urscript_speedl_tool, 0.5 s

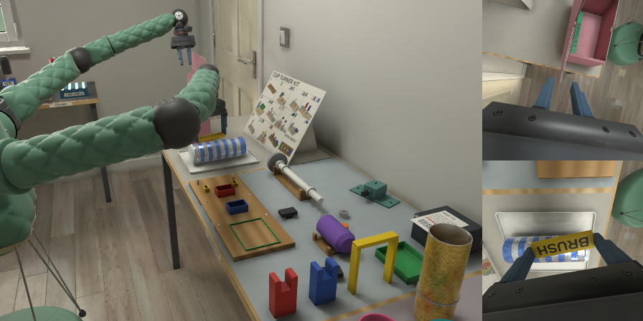R -120 513 1403, 0 100 1, -84 0 -55, 103. L -267 362 1989, 15 91 -38, -94 0 -35, 30. Base. Camera 643, -1 40 92, 100 2 0

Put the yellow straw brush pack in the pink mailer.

speedl(in_tool([-0.124, -0.004, -0.050, 0.01, 0.01, -0.70]), a=5) # right
rq_move(22) # right
speedl(in_tool([-0.001, 0.000, 0.000, 0.00, 0.00, 0.00]), a=5) # left
rq_move(186) # left
set_base([0.000, 0.000, 0.000])
